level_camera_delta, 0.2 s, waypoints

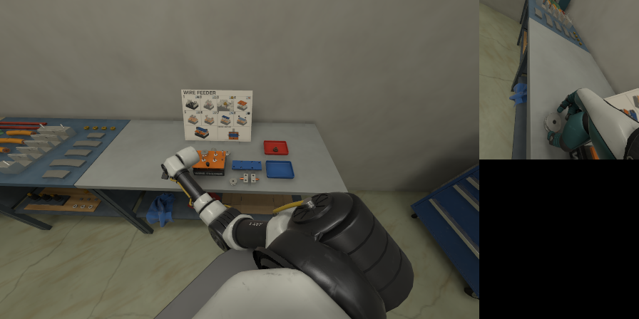R -291 645 478, 0 100 0, -80 0 60, 26, tips 15 18 124, 15 75 126, 6 44 74, -10 40 66, -21 39 59. Base. Head -43 47. Camera 675, 0 73 68, 100 0 0

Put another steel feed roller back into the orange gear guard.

R500511500500500500499t500500500i500500500m500500500r500500500l500500499 B500500500
